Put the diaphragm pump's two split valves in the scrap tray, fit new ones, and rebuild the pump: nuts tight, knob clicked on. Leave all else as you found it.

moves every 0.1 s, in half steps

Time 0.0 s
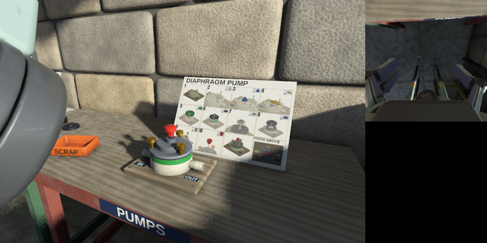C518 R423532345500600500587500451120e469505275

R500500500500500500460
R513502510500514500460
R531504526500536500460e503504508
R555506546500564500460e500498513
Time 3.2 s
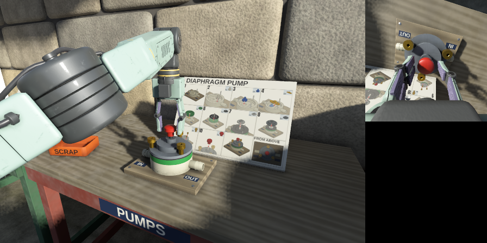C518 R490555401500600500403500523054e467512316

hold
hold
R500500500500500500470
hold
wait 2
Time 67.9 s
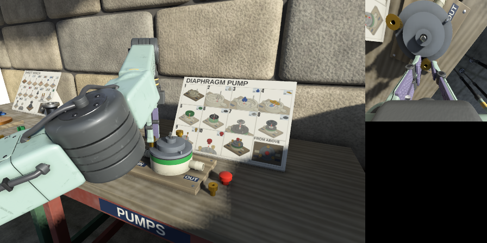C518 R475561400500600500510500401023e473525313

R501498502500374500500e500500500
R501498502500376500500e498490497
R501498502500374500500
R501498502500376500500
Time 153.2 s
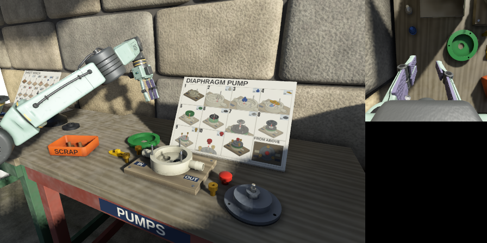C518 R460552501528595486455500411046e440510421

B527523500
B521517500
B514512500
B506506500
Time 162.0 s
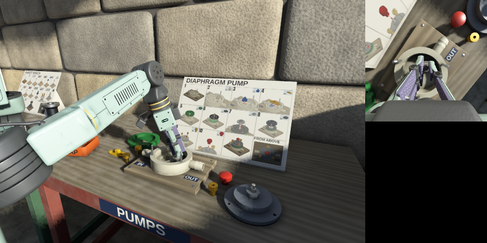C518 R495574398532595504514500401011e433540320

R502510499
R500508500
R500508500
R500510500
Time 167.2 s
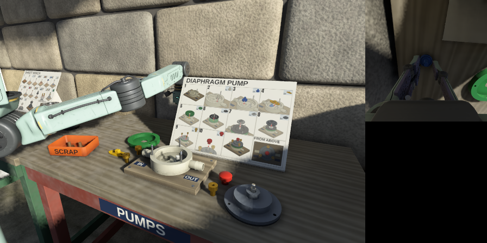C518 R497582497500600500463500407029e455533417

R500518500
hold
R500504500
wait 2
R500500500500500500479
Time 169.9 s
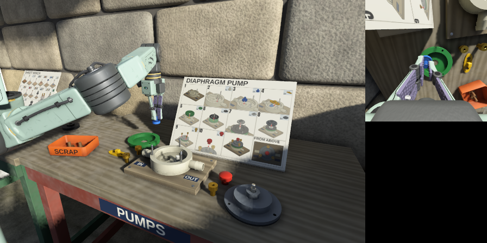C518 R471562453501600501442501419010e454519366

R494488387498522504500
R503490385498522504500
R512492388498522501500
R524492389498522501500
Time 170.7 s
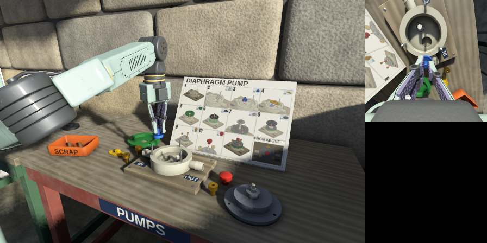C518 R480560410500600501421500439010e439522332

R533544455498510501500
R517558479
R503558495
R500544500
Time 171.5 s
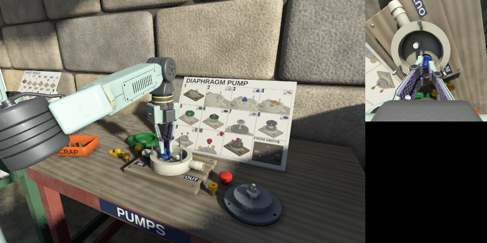C518 R484574404500600500418500442010e438529328

hold
R501500502
R501504502
R501508502
R500510500
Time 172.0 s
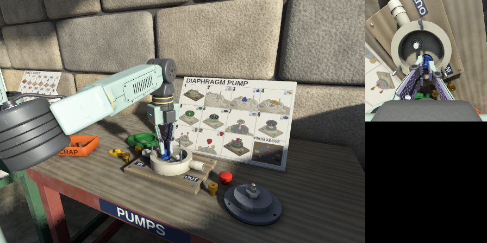C518 R484575404500600500418500442010e438530328

R500510500
R499512498
R500512500
R500514500
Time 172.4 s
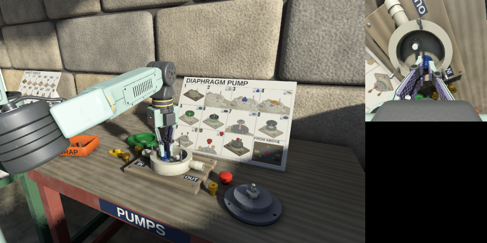C518 R484577404500600500418500442010e438531328

R500510500
R500504500
hold
hold
R500500500500500500519
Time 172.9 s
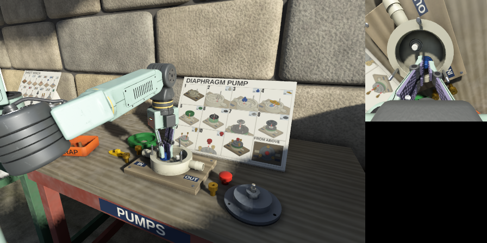C518 R484578404500600500418500442010e438531327

hold
hold
hold
hold
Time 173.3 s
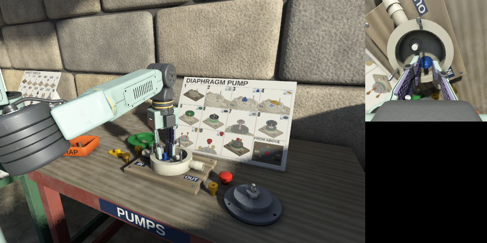C518 R484578404500600500418500442029e438531327

hold
R500492500
R500476500
R498452501502496499500
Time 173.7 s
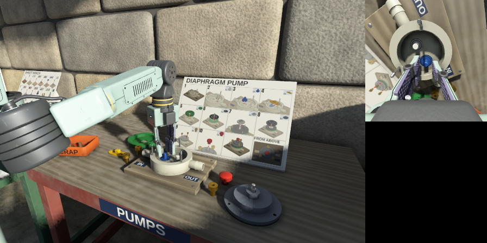C518 R484574404500600500419500442029e438530328

R498426501500488500500
R493414503500484500500
R486422508500484500500
R470444514500486500500
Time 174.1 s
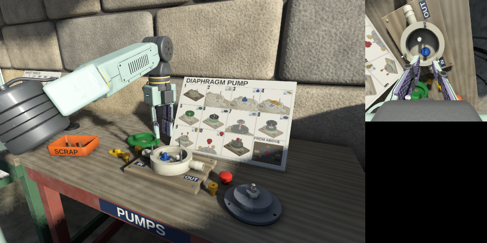C518 R482558405500600501425501434029e438524330

R452468523500486500500
R432494534500484500500
R420518541498482501500e498494501
R408536545498480501500
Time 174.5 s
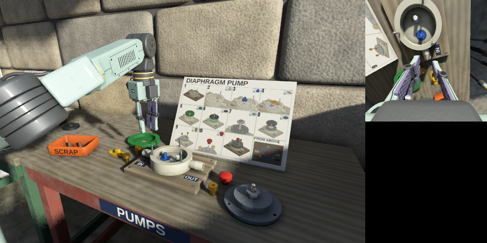C518 R468558412500600500434500425029e437521331

R407542547500480500500
R408546545501480502500
R407546547501480502500
R411546543501480502500
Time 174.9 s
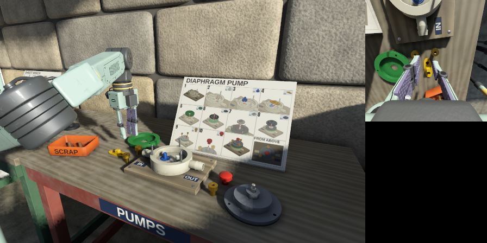C518 R449567422501600500445500416029e439523333

R423546538501480502500
R441544529501484502500
R462538520501488502500
R482524509501494502500
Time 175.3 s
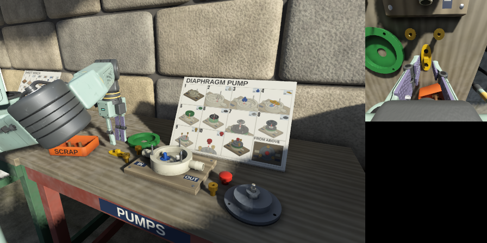C518 R438576427501600500454500411029e444525337

R493512503
hold
hold
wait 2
R501518502
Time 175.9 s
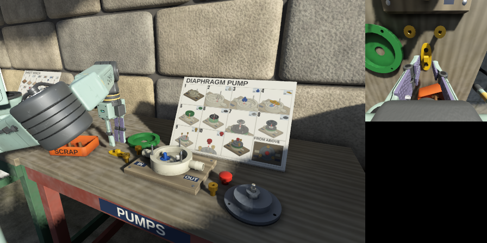C518 R437577427500600500454500411029e444525337

R501536502e503508500
R500540500
R500530500
R500522500
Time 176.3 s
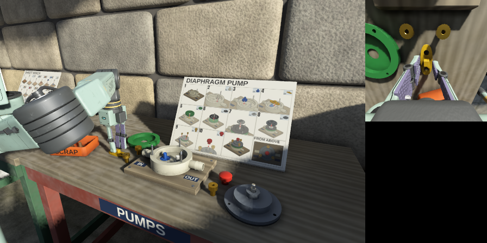C518 R437584427500600500454500411029e445527337

R500518500
hold
hold
hold
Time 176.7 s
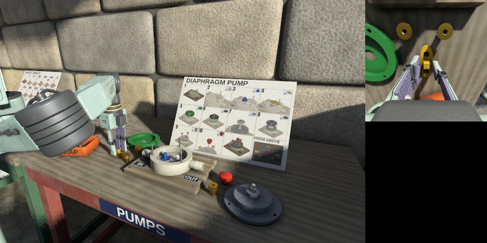C518 R437586427500600500455500411029e445529337

R500500500500500500481
hold
hold
hold
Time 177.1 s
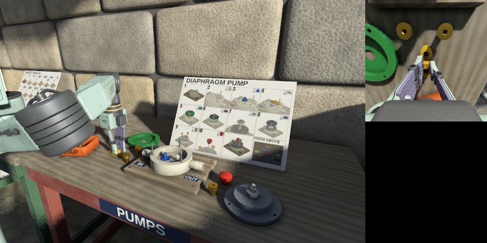C518 R437586427500600500455500411014e445529337

hold
hold
R500488500
R500468500
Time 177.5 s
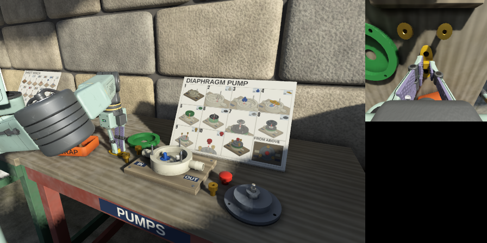C518 R437584427500600500455500411013e445528337

R511442494
R527422486
R553418473
R578432463
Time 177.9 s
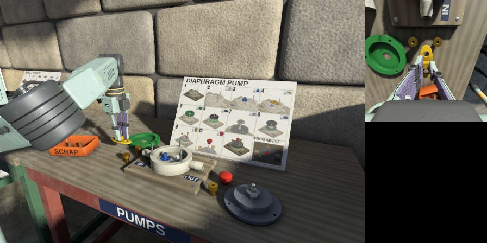C518 R445569424500600501455501411013e442524335

R595448455
R599458451497498500500
R601464450e480482485
R604470448e474466487
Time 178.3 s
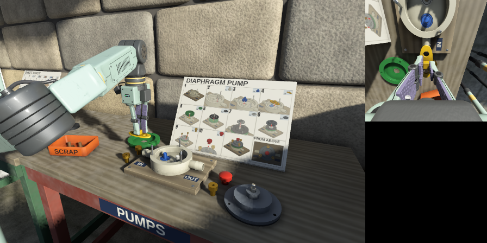C518 R465561414499600500455500411013e439525331

R607480448e484478493
R604492450
R595510455
R574530464
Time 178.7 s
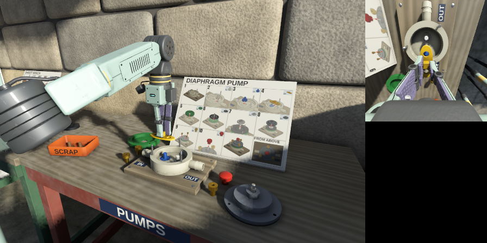C518 R485560403499600500455500411013e438523331

R550546476
R526556487
R509548495
R503534500
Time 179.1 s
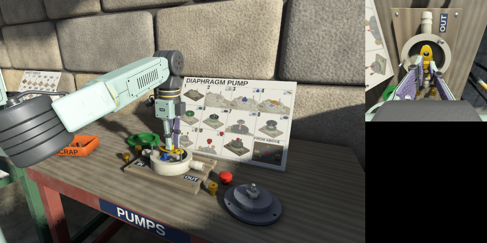C518 R490570401500600500455500411013e439529329

R501516502
R500506500
hold
hold
R500502500
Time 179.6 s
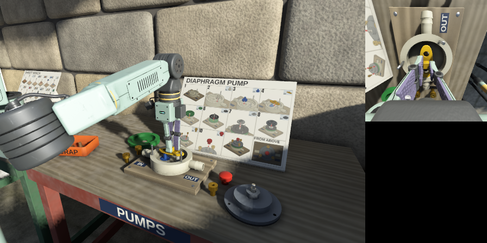C518 R490571401500600500455500411013e439530329

R500504500
R500508500
R500510500
R500512500
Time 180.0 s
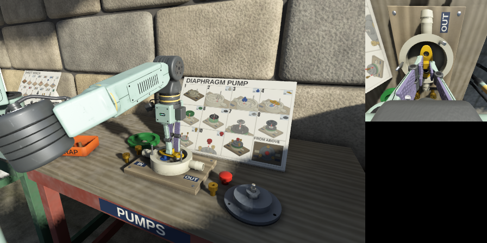C518 R490573401500600500455500411013e439531329

R500510500
R500510500
R500512500
R500512500500498500500
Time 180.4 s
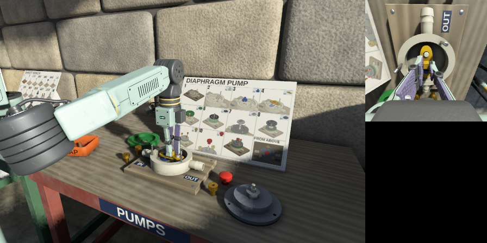C518 R490575401500600500455500411013e439532328

R500512500
R500510500
R500510500
R500508500
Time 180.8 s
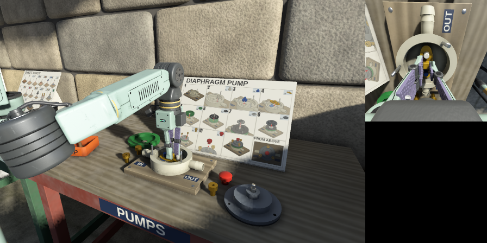C518 R490577401500600500456500410013e440533328

hold
R500502500
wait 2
R500502500500500500525
hold
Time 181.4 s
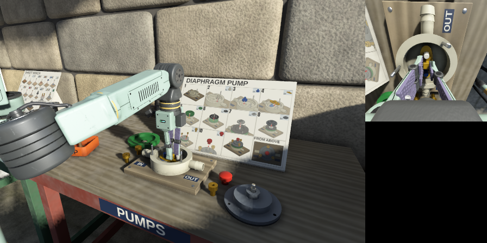C518 R490578401500600500456500410015e440533328

hold
hold
hold
hold
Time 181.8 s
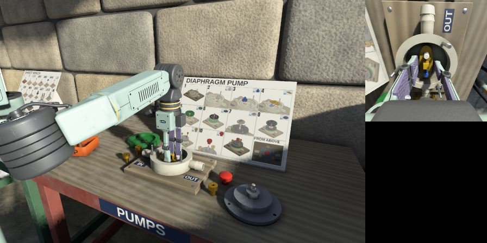C518 R490578401500600500456500410039e440534328

R500490500
R500476500
R492462509
R476452524
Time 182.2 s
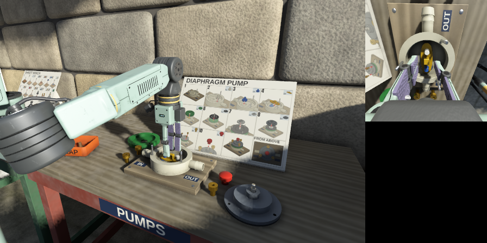C518 R489572402500600500456500410039e439531329

R455462546
R434484568500502500500
R421504584
R418514589e522484537
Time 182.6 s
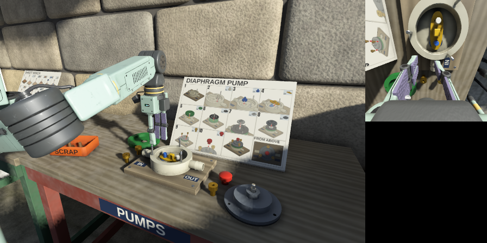C518 R475569417500600500455500411039e442527334

R416516587e522478544
R415518589e527480553
R420518582
R426518577
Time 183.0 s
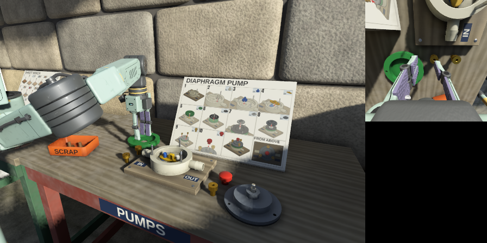C518 R458573434500600499455500411039e447523344

R439522564
R458526544
R481522521
R492512509
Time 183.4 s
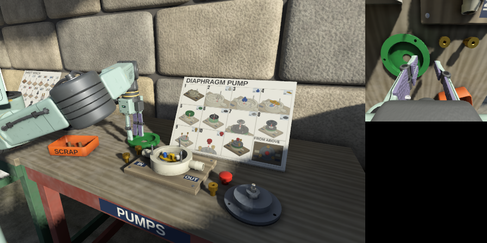C518 R451577443500600500455500411039e451522352

hold
hold
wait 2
R502500499
hold
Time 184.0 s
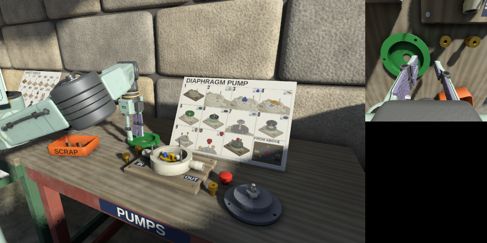C518 R451578443500600500455500411039e451522352

R502500499
hold
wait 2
R500516500
R500532500
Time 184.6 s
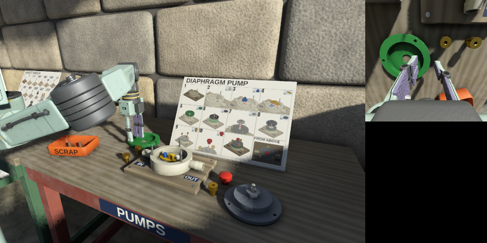C518 R451580442500600500455500411039e451523352

R500534500
R500526500
R500520500
R500516500
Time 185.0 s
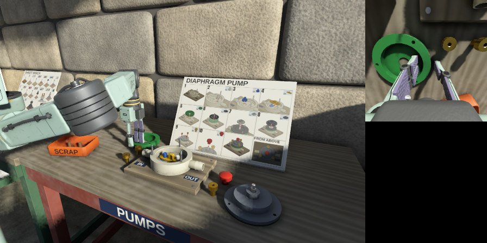C518 R451585442500600500455500411039e452526352

hold
R500502500
R500500500
hold
R500500500500502500474
hold
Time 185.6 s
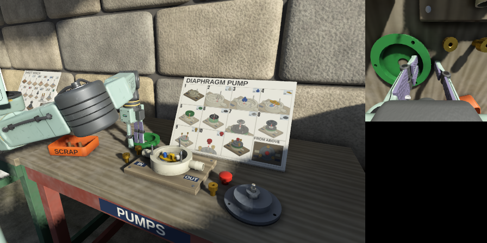C518 R451586442500600500455500411038e452526352

R500500500500500500500
hold
hold
hold
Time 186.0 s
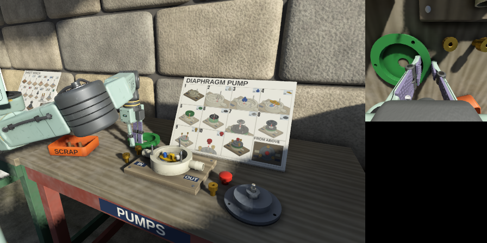C518 R451586442500600500455500411023e452526352

hold
hold
R500498500
R500484500
